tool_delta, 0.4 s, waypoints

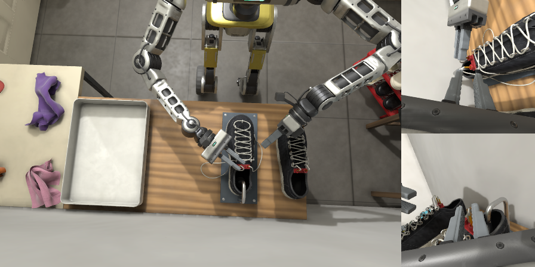R 122 862 53, 79 -1 -61, -61 0 -79, 14. L 206 826 120, -65 50 -57, 38 86 33, 20. Base. Camera 1866, -1 98 18, 100 1 0

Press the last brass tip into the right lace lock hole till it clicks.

R501500495500500500500 L500500500 B500500500
